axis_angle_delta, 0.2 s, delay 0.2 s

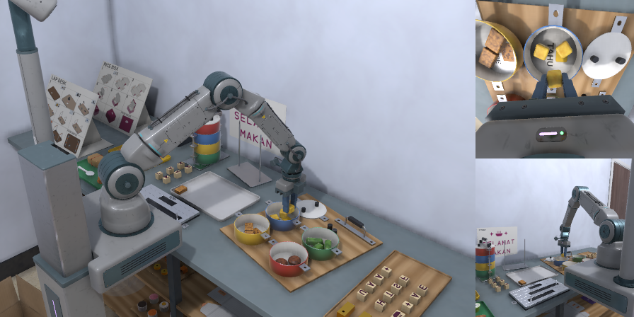R 592 -213 89, 0 0 -100, 100 -5 0, 28. Base. Camera -634 -1107 1091, 64 60 -47, 69 -73 1

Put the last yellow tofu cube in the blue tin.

position: 0.1 0.1 -4.6; gripper: 2.8
base: 0.0 0.0 0.0
